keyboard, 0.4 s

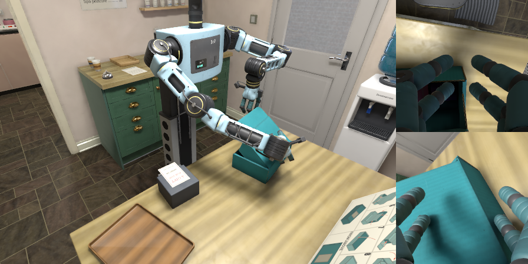R 342 553 721, 42 54 73, 31 67 -68, 80, tips 18 -48 131, 19 48 131, -19 48 131, -19 -48 131. L 244 494 933, 4 99 13, 64 -13 76, 18, tips 19 18 131, 19 -17 131, -19 -17 131, -19 17 131. Base. Camera 663, -1 55 83, 100 1 0

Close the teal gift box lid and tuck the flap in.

L> a52 r41 s57 i10 j19
